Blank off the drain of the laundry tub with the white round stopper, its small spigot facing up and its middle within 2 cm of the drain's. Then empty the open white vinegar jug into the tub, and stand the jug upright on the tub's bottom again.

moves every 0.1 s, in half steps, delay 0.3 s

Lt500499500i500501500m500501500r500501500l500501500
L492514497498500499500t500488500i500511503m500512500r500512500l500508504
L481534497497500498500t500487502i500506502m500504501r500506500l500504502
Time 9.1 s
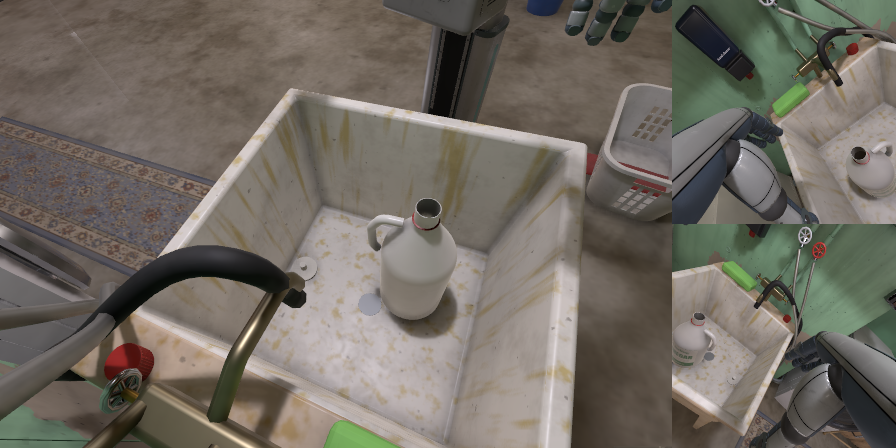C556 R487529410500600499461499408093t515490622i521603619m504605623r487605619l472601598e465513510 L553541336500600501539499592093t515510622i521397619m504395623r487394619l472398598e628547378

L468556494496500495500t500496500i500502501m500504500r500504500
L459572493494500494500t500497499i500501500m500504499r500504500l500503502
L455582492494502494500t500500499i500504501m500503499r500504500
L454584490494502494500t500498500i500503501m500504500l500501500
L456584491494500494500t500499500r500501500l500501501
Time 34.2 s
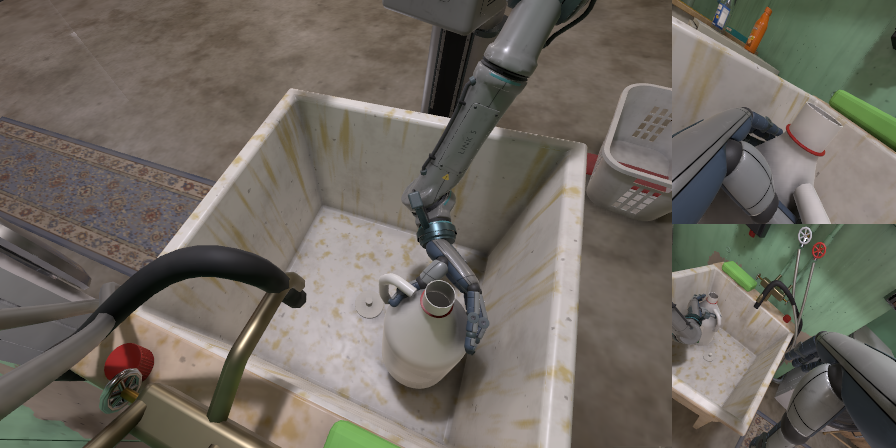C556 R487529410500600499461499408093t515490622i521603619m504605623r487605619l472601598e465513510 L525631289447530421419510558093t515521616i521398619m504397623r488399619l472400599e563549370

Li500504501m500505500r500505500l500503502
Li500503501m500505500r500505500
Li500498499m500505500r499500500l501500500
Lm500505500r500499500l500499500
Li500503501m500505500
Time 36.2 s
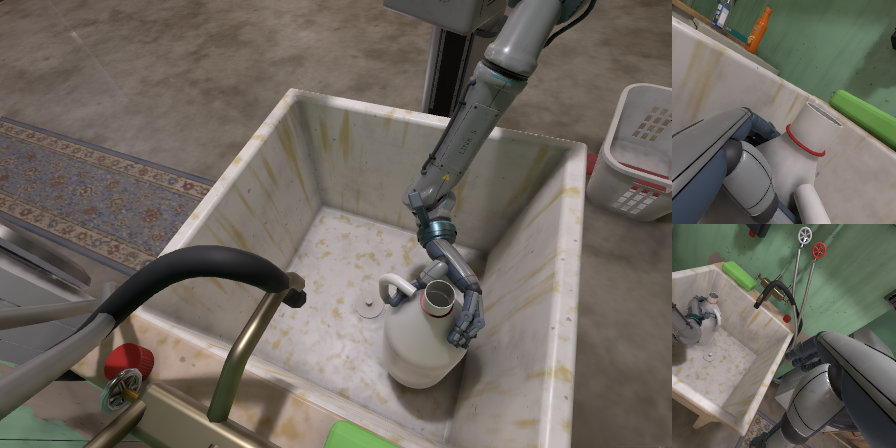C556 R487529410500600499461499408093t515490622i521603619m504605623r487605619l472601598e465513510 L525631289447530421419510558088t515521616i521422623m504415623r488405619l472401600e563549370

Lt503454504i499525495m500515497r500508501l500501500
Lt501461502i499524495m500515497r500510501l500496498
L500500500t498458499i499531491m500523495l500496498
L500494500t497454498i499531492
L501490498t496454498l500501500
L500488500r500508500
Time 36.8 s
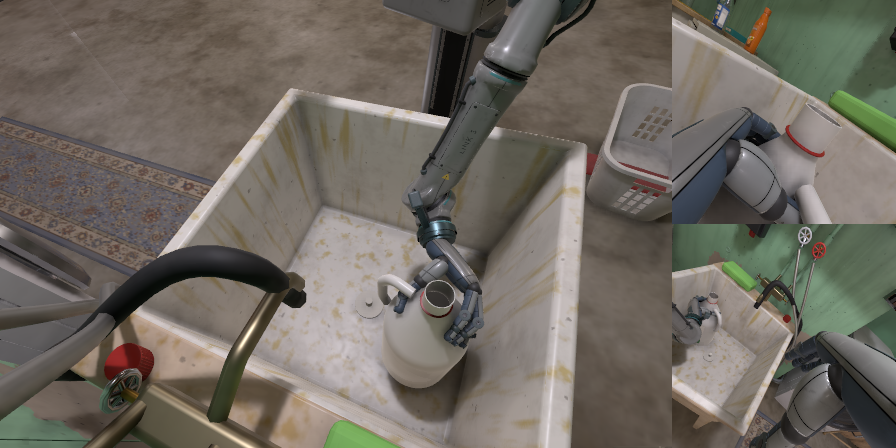C556 R487529410500600499461499408093t515490622i521603619m504605623r487605619l472601598e465513510 L525630289447529421419510558070t519507622i522427623m504418623r488408620l472399599e563549370

L500482500
L499478502i496526492m501519495r501507500l500498499
L501472503t504456497r501508500
L502468501m501516496r500507499
L499466502t508460497i500526491m500511497r500507499
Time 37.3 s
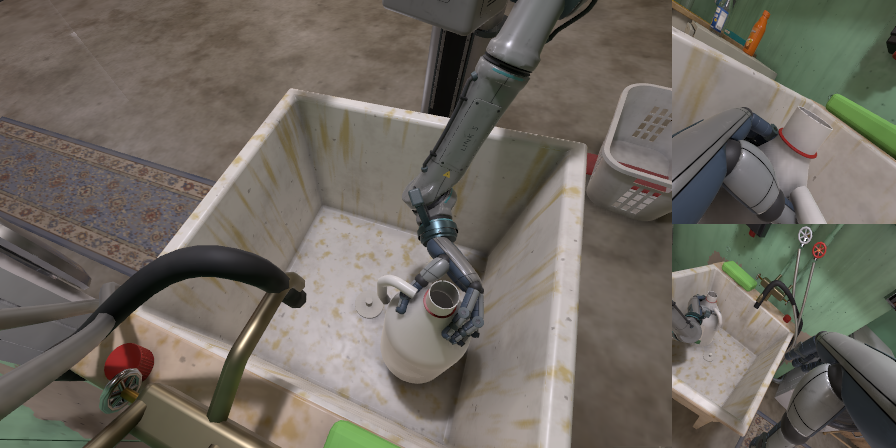C556 R487529410500600500461499408093t515490622i521603619m504605623r487605619l472601598e465513510 L525627288447529420419510558062t511505622i522432623m504424623r488415620l472400599e563547370

L496464502t507462497i502528491r499507499
L494468501
L496474502
L498484503
Lt505464496r500508499
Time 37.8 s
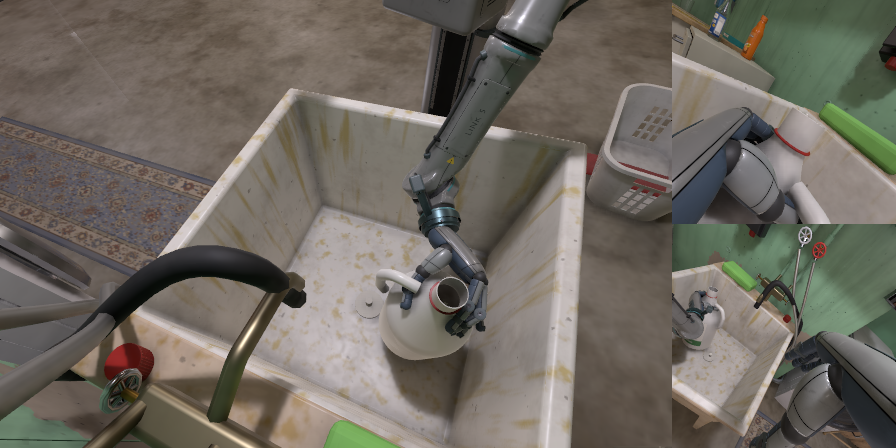C556 R487529410500600499461499408093t515490622i521603619m504605623r487605619l472601598e465513510 L524620289447529420419510558053t514498623i524432623m505428622r488419619l472398598e566541372

hold
hold
L499496502504500500500
hold
L502494501507500504500
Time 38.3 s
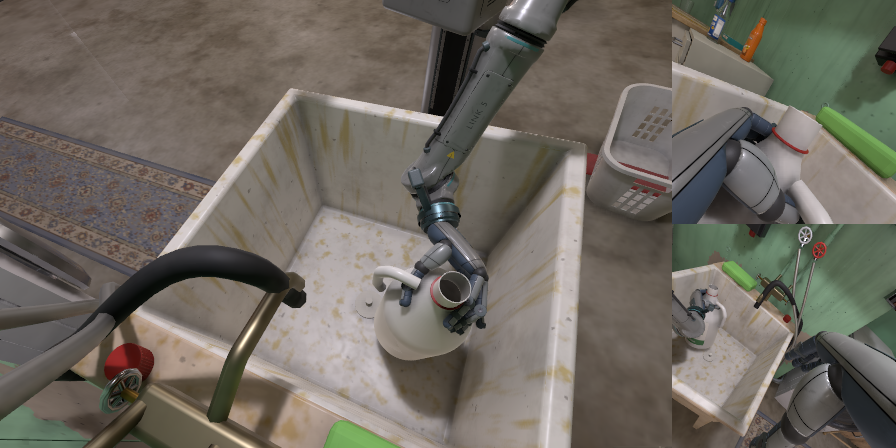C556 R487529410500600500461499408093t515490622i521603619m504605623r487605619l472601598e465513510 L524618289447529420419510558052t515497623i526432622m505428622r487419619l472398598e566540372

L500494500512502510500
L497494498518502516500
L495494497525502521500
L495494497530502524500
L494494498530502527500t507464496i494528491m500509498r501508500
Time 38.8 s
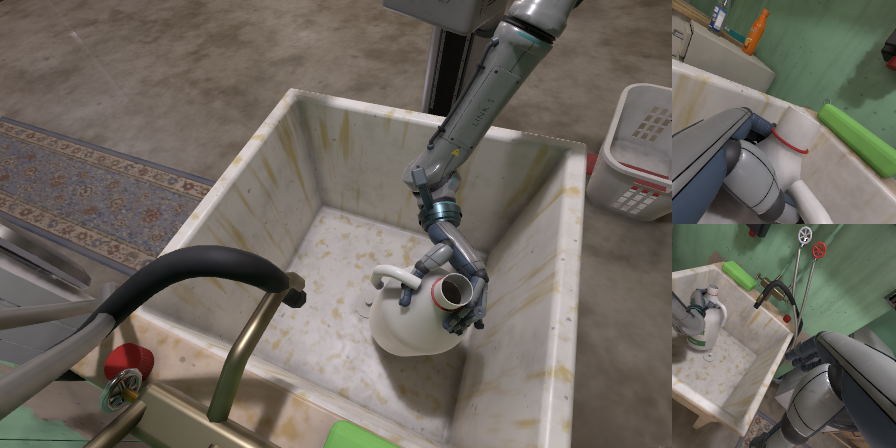C556 R487529410500600499461499408093t515490622i521603619m504605623r487605619l472601598e465513510 L523618288444531423419501559052t514497623i526432622m505428622r487419619l472398598e570538371

L495494497530502527500
L495494497529502526500
L493494496529502526500
L493494496530502527500
L494498498531502525500t511464496i495529490m500509498r501508499
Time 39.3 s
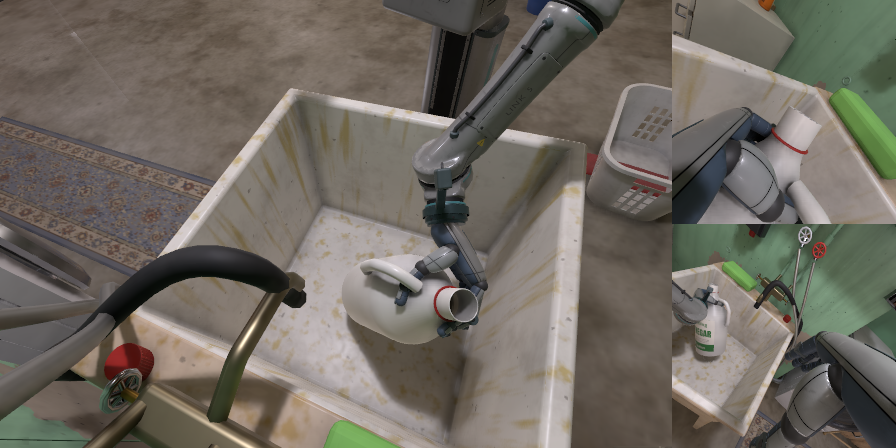C556 R487529410500600499461499408093t515490622i521603619m504605623r487605619l472601598e465513510 L521618287435535433424465555053t512497623i525431623m505427623r488418620l472398598e584538369

L493502503533502526500
L488506507532502528500
L485514512532504528500t514464496i502524494m500506498r500506500
L484526518533504526500
L481532521533502526500
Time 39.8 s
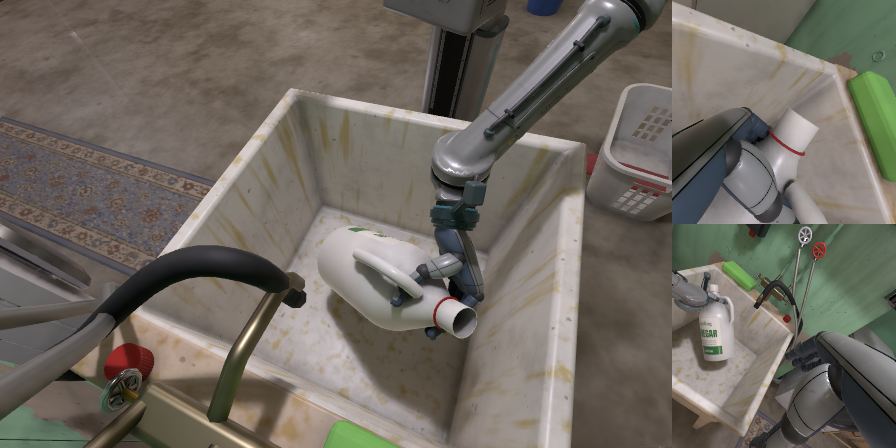C556 R487529410500600499461499408093t515490622i521603619m504605623r487605619l472601598e465513510 L518619287427534441435440546051t509496622i517430622m505430623r489421619l472398598e594540368

L478538526533502526500i500530491r498506499
L476540530535502527500
L475542531535502527500t516465496i500529492m499506499r498506500
L474544533535504527500i501526493r499506500
L476546534535504527500
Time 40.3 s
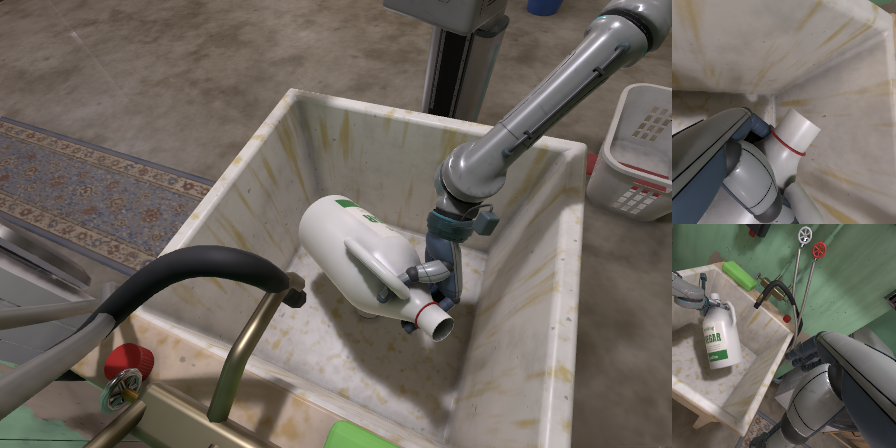C556 R487529410500600499461499408093t515490622i521603619m504605623r487605619l472601598e465513510 L511628293418530451452417529051t508494622i518429623m505428623r489419619l472398598e596547366

L474546536535504527500i500528491
L473544538533502526500t517465496i500530491m499507498
L476540537533502523500
L482526531531502522500i501527492
L491508521529500521500i501526493m499506499
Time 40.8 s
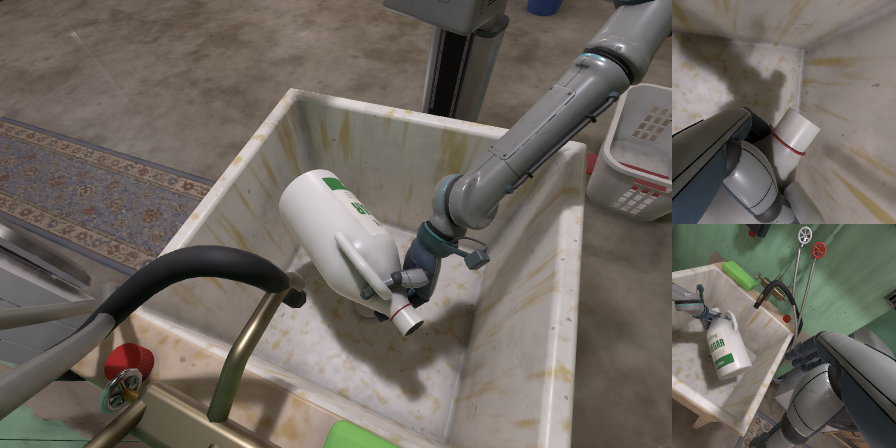C556 R487529410500600499461499408093t515490622i521603619m504605623r487605619l472601598e465513510 L503640300411522460473404508051t509494622i519429623m505428623r488418620l472398598e595557364

L496492514529500521500i501529492
L496488514529502521500t507456489i500537489m500520494r500506499
L495490511529502521500
L493492510527500520500t506456489i500539488m501521494r500507499
L493488510527500520500
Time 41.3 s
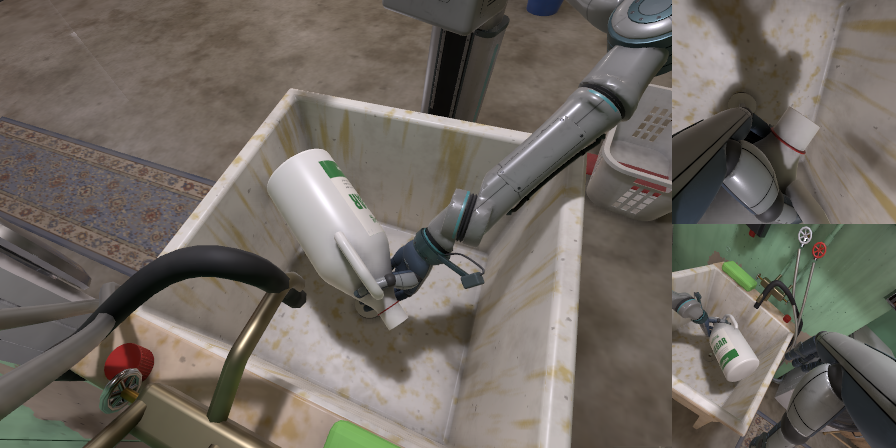C556 R487529410500600499461499408093t515490622i521603619m504605623r487605619l472601598e465513510 L500643304407514465490401487050t512493622i520428623m504428623r488419620l472398598e601570365

L493488510526500519500t508457489i498541487m500521494r500506500
L493490507526500519500
L492492509524500518500t507456488i498542486m500521493r500506500
L493492507524500518500
L493492507523500520500
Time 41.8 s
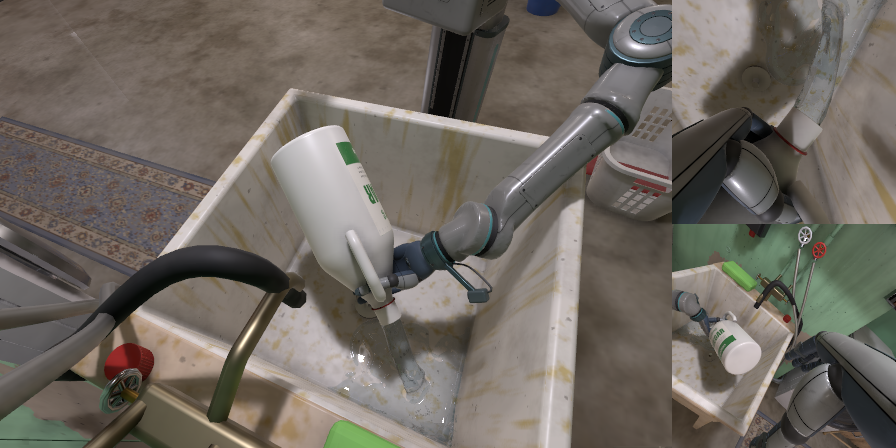C556 R487529410500600499461499408093t515490622i521603619m504605623r487605619l472601598e465513510 L498641307406505466508406466049t512492622i523427624m505430624r488419619l472398598e602577366

L494494506517500514500e498524503
L498498503508500505500
Lm500521493r500506499
hold
hold
